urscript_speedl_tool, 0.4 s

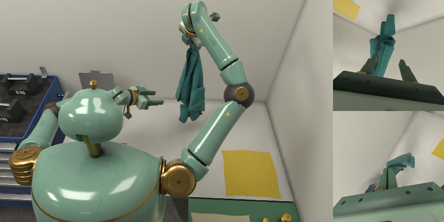R 99 571 880, 6 86 51, 64 36 -68, 2. L -52 814 833, 75 46 47, -53 0 85, 61. Base. Camera 1131, -1 74 68, 100 1 0

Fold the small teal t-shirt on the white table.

speedl(in_tool([-0.004, 0.005, -0.004, -0.02, -0.02, 0.46]), a=5) # right
rq_move(255) # right
speedl(in_tool([0.011, 0.005, 0.012, 0.00, 0.00, 0.00]), a=5) # left
rq_move(114) # left
set_base([0.000, 0.000, 0.000])
